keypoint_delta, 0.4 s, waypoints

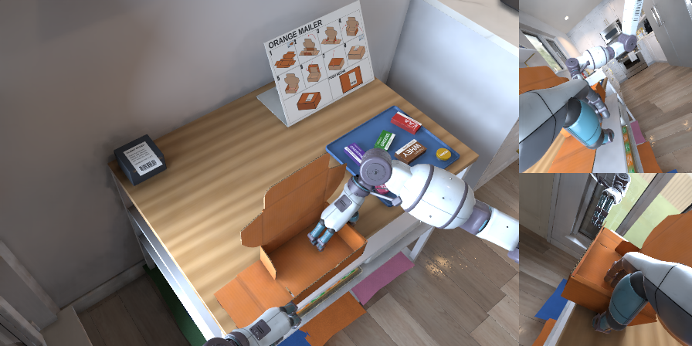R 227 1174 681, -1 100 2, -84 0 -55, 79, tips 21 9 153, 30 110 154, 6 105 154. L 76 1160 405, 32 90 31, -66 44 -60, 25, tips 22 -35 153, 29 -81 154, 6 -80 154. Base. Camera 1996, 1 79 61, 100 -1 0

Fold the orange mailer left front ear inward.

R498517500507495501515505506t500500500i500491500m499507502 L467499558507500495507500495t500501500i500500500m500500500 B500500500
